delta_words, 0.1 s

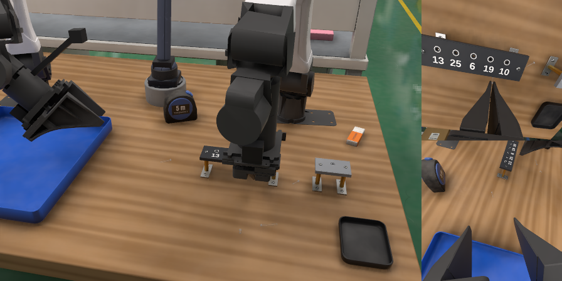R -206 369 650, 69 72 -5, 22 -27 -94, 75. L 76 427 552, 1 100 -1, 98 -1 -20, 3. Camera 469, 0 55 84, 100 0 0

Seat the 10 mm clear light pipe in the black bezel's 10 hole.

L right 3 away 9 tipaway 0 close 1
